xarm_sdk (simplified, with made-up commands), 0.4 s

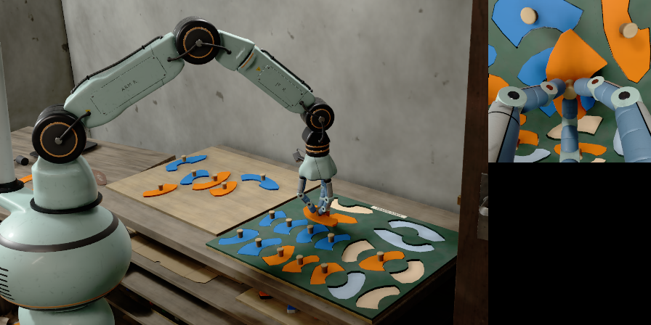R 492 -342 83, 0 0 -100, 72 -69 0, 11, tips 0 -13 147, 12 7 146, -11 7 147. Base. Camera -719 -1339 817, 65 67 -36, 70 -71 -6
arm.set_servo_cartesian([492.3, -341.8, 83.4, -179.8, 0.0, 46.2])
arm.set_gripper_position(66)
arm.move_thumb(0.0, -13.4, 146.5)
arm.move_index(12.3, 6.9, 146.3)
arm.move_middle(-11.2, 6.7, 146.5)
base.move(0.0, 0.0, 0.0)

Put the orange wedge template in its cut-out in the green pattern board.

arm.set_servo_cartesian([478.7, -421.5, 82.7, -180.2, 0.0, 6.9])
arm.set_gripper_position(0)
arm.move_thumb(0.0, -2.7, 141.5)
arm.move_index(-0.8, -0.9, 139.1)
arm.move_middle(2.3, -2.1, 138.7)
